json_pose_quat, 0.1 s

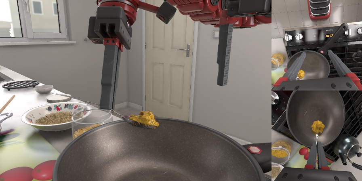R 750 -256 1077, 31 19 -93, 74 56 36, 5. L 586 -105 1107, 0 0 -100, 0 100 0, 80. Camera 925 -1 1176, -65 -71 -26, -73 68 -1
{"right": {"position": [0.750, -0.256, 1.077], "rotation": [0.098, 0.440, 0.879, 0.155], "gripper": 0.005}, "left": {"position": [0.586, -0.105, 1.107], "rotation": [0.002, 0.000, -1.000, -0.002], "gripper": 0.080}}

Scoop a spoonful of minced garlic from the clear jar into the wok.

{"right": {"position": [0.757, -0.236, 1.080], "rotation": [0.176, 0.371, 0.891, 0.191], "gripper": 0.000}, "left": {"position": [0.585, -0.105, 1.107], "rotation": [0.001, 0.000, -1.000, -0.001]}}
